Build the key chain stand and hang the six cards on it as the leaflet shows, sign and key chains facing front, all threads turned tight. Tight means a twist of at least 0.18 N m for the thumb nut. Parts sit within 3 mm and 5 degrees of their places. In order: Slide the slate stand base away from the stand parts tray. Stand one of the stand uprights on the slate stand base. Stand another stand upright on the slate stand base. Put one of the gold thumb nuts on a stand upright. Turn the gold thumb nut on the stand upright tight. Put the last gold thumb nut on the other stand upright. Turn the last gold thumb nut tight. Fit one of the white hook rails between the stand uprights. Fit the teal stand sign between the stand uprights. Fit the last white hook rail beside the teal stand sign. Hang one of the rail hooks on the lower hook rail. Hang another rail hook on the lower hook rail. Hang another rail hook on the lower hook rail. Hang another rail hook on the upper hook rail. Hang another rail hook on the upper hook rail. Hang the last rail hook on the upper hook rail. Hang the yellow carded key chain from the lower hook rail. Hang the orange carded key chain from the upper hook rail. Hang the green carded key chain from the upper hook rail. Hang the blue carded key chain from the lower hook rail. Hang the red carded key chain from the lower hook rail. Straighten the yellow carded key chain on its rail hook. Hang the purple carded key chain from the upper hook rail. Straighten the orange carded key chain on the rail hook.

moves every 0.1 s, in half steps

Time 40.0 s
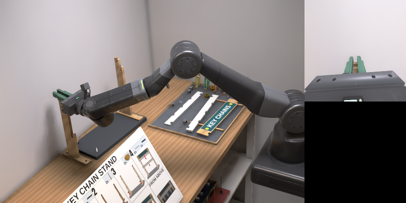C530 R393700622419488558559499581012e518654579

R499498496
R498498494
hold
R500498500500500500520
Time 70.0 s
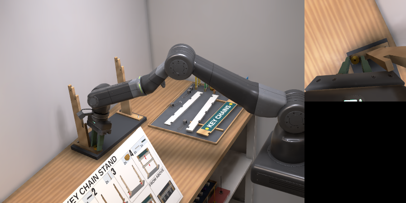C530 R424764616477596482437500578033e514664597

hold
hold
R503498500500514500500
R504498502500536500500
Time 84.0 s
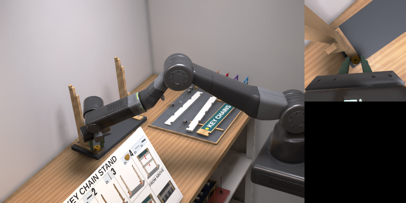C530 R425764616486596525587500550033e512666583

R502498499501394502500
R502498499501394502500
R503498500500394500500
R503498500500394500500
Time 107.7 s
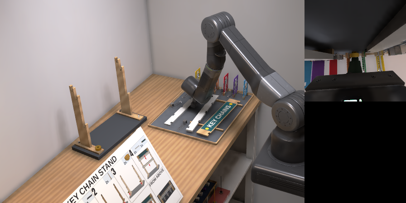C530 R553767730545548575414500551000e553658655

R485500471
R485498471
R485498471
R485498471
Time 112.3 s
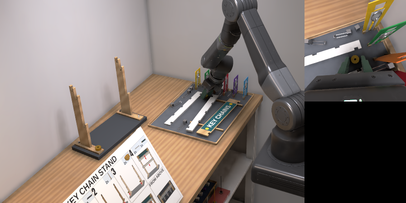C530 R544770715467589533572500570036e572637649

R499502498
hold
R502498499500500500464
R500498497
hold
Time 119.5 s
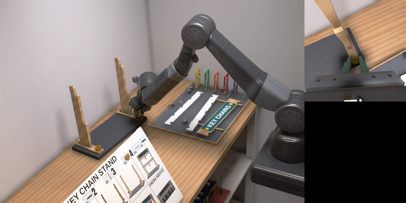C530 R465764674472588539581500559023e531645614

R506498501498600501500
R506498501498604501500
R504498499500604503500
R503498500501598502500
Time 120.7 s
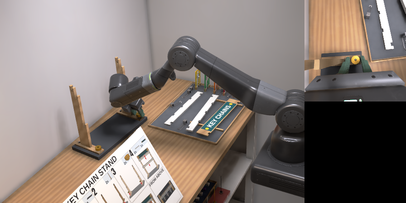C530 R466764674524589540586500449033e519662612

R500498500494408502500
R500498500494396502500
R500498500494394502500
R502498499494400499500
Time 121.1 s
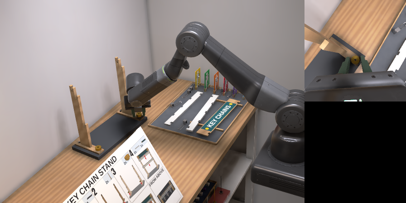C530 R466764674492591542598500519033e528649612

R500498500496408498500
R500498500496418498500
R502498499496426498500
R502498499499432498500
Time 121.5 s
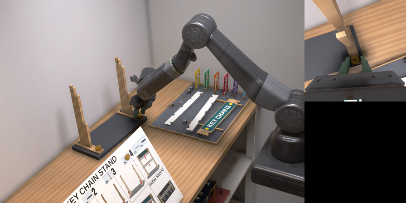C530 R466764674473592529574500568033e533645616

R500498497499434498500
R500498500499432496500
R502498499499426496500
R502500499499416498500
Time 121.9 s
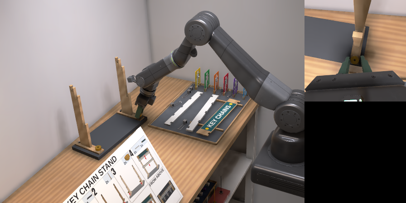C530 R465764674464593513533500594033e536645622

R500498497500408500500
R500498497500402500500
R502498496500394500500
R503498498500400500500
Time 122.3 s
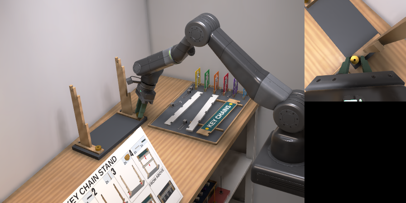C530 R465764673466593484457500590033e536651630

R503498498500420500500
R503498498500448500467
R502500499500476500500
R502500499500506500500
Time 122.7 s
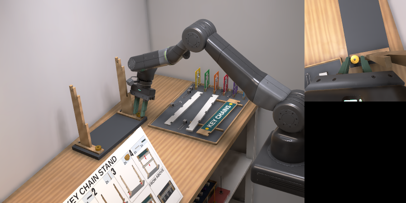C530 R466764673476593471424500565033e534657634

R502498499500534500500
R500496500501562502500
R498496501501590502500
R498496501501602502500
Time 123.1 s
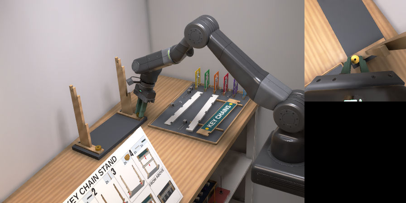C530 R466764673466593483457501590023e536651630

R500496503500602500500
R500496503500596500500
R500496503500586500500
R500496503500580500500
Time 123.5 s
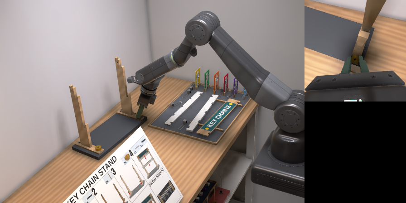C530 R466764673464593509526500597023e536645622

R498496501500574500500
R500496500501572502500
R501496502501574502500
R501496502500576500500
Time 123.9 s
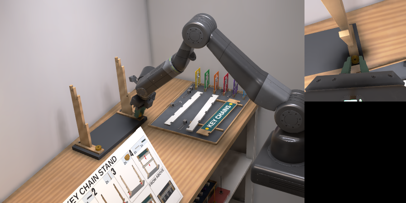C530 R466764674475593527573500569023e532645616

R501498502500586500500
R501498502500598500500
R501498502500606500500
R501498502500608500500
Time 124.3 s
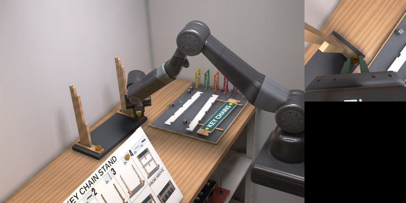C530 R466764674498593537600499506023e526651613

R503498500501594502500
R503498500501572502510
R503498500500544500500
R501498502500520500500
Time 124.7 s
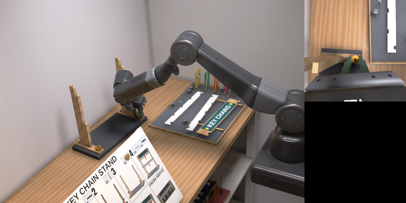C530 R466764674518593533589499454023e521659613

hold
R503498500
hold
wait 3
R504498502500476500500
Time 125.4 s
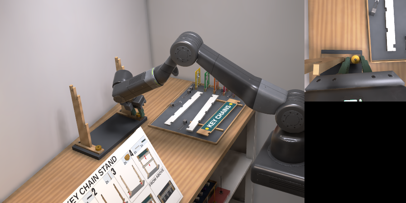C530 R466764674518593532588500452033e521660614

R504498502500450500500
R504496502501422502500
R502498499501402502500
R502498499500392500500
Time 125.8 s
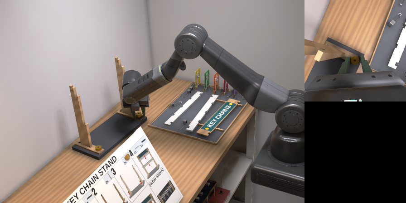C530 R466764674499593538600500502033e526651613

R500500497500394500500
R500498500500402500500
R500498500500412500500
R502498499500420500500
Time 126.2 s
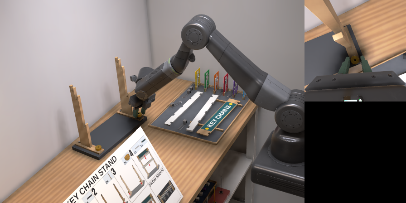C530 R466764674475593527574500568033e532645616

R502498499500426500500
R502496499500428500500
R500498497500424500500
R500498497500418500500
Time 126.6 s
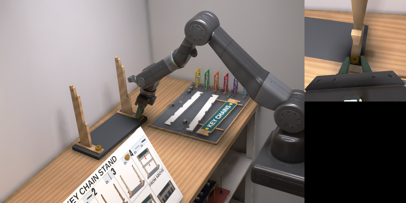C530 R466764674464593511528500596033e536645622

R500500497502410499500
R502498499502402499500
R503498498500394500500
R503498498500398500500
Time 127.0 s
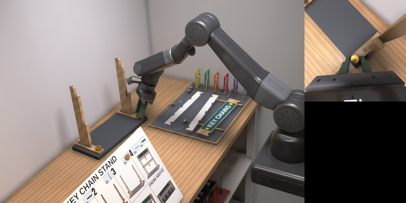C530 R466764674466593485459500591033e536650630

R503500498500418500500
R502498499500444500467
R502498499500472500500
R502498499500498500500
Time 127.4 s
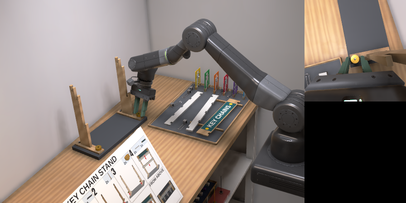C530 R466764674476593472424500565033e534657634

R502498499500528500500
R502498499500556500500
R500498500500584500500
R500498500500600500500
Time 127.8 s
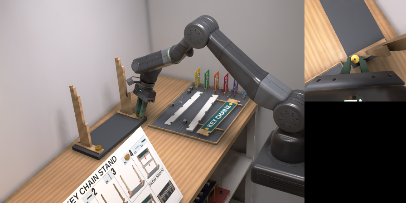C530 R466764673467593483453500589024e536651631

R500498500500602500500
R500498500500598500500
R501498502500590500500
R501498502498580501500
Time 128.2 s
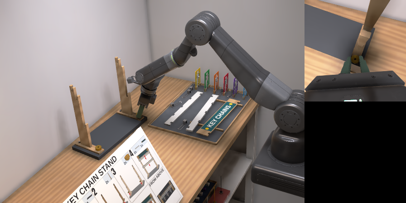C530 R466764673464593506516499599024e536645622

R501498502500574503500
R501498502500572503500
R501498502498574501500
R501498502498576501500
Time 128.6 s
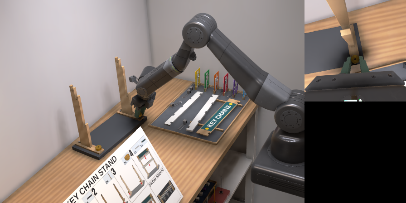C530 R466764674474593527570499571024e533645616

R502498503498584501500
R502498503500596503500
R502498503501606502500
R502498503501610502500
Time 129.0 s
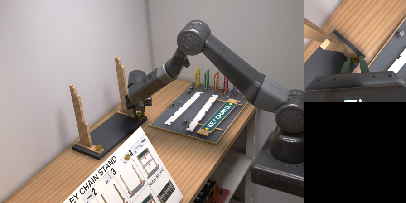C530 R466764674497593537599499511024e527651613

R504498502501600502500
R505498503501578502500
R505498503501550502510
R505498503501524502509
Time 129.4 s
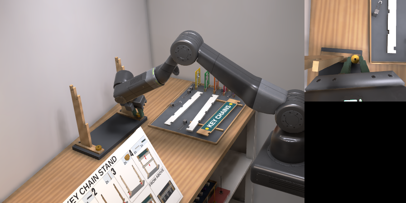C530 R466764674518593533589499455024e521659613

R505498503501494502500
R505498503501466502500
R501498502501436502500
R500500500500410500500
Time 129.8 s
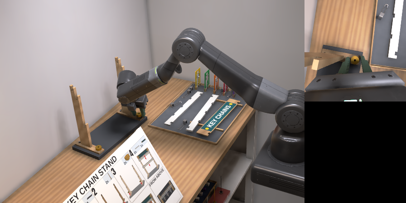C530 R466764674510593536597500475033e524655613

R500498500500396500500
R502498499500394500500
R500498497500398500500
R502498499500408500500
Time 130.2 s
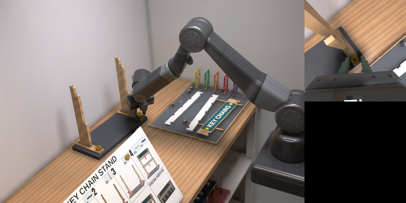C530 R466764674482593533588500548033e531647615

R500498500500416500500
R500498500500424500500
R500498497500428500500
R502498499500426500500
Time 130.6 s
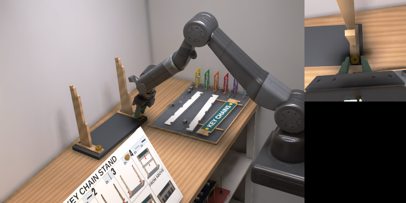C530 R466764674467593518547500588033e535645619

R502498499500420500500
R502498499500414500500
R500498497500406500500
R500498497500398500500
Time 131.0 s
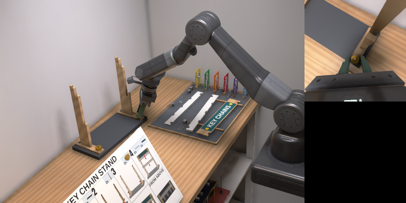C530 R466764674463593495487500599033e537647627

R502500496500394500500
R503498498500408500500
R503498498500428500467
R503498498500458500500
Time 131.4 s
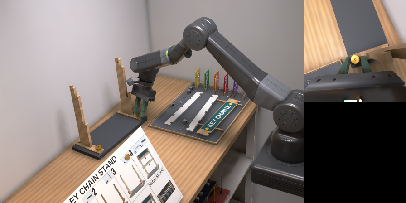C530 R466764673474593473429500570033e534655633

R502500499500484500500
R502498499500514500500
R502498499500542500500
R500498500502572499500
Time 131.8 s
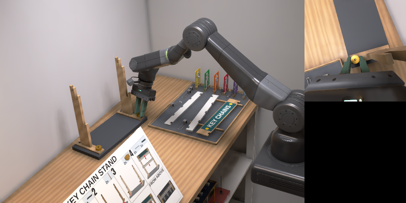C530 R466764673472593475434500575025e535655633

R500498500502596499500
R501498502500604500500
R501498502498600501500
R501498502500592500500
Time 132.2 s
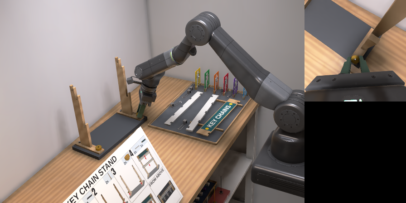C530 R466764673463593497490500600025e536646625

R501498502500584500500
R501498502500578503500
R501498502500572503500
R503498500500572503500
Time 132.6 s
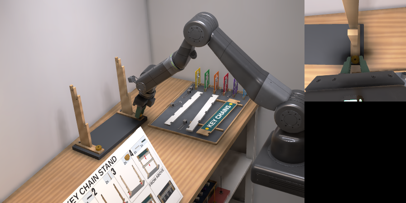C530 R466764674469593521554499584025e534645618

R503498500498576501500
R503498500498580501500
R503498500498590501500
R503498500500602503500
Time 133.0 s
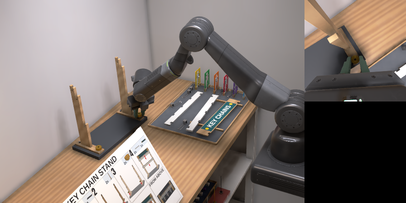C530 R466764674486593534592499539025e530648614

R503500500501608502500
R503500500501606502500
R503498500501588502500
R503498500501564502510
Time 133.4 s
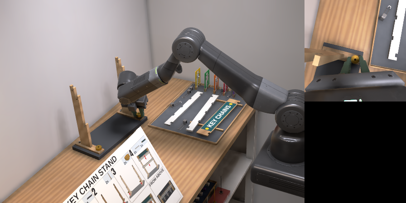C530 R466764674513593535594499467025e523657613

R503498500501536502508
R501498502500514503500
hold
R501498502501500502500
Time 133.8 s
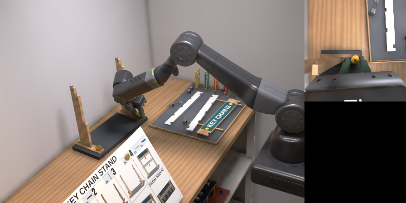C530 R466764674518593533587500452033e521660614

R503500500
hold
hold
hold
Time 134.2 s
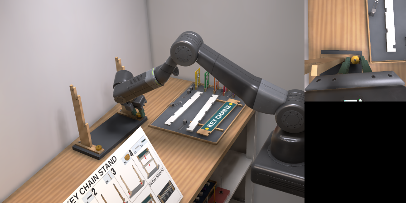C530 R466764674518593533588500452033e521660614

R502498499500476500500
R503498500500450500500
R503498500500422500500
R503500500500400500500
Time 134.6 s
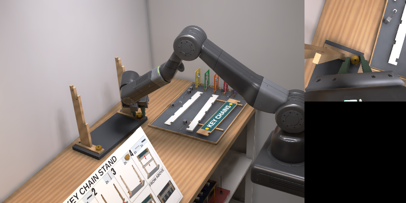C530 R466764674503593538600500493033e524654613

R502500499500392500500
R500498497500394500500
R499498498500404500500
R500498500500412500500
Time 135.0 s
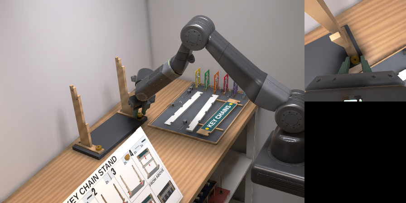C530 R466764674479593531583500556033e531646615

R502498499500420500500
R502496499500426500500
R502496499499428498500
R502500499499426498500
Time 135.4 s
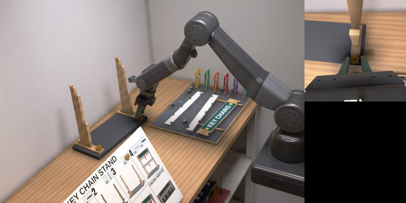C530 R466764674465593513535500594033e535644620

R502500499500418500500
R500498497500410500500
R500498497500402500500
R502498496500394500500
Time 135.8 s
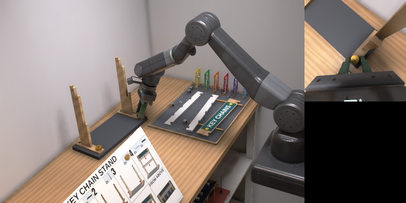C530 R466764674464593492479500598033e537648628

R503498498500398500500
R503498498500418500500
R502500499500444500467
R502498499500470500500
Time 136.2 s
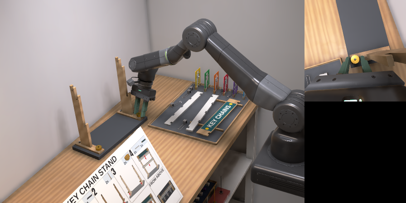C530 R466764674476593472425500566033e534656634

R502498499500498500500
R502498499500528500500
R502498499500556500500
R500498500500586500500
